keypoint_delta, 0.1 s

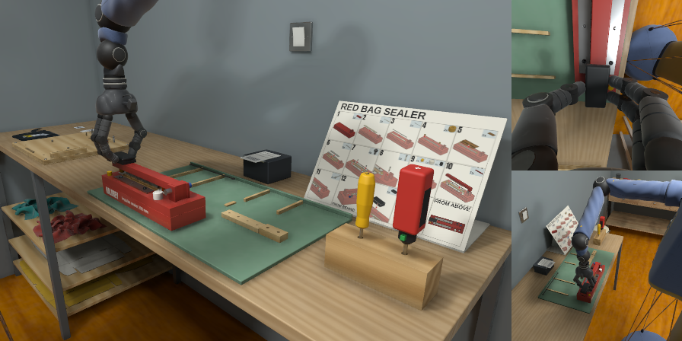R -375 277 1033, 0 100 -3, -70 -2 -72, 37, tips 0 -30 176, 15 29 178, -15 29 178. Camera 406, 0 30 95, 100 0 0

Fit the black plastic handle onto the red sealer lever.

R500500500504501504498501497t500497500i500504500m500502500
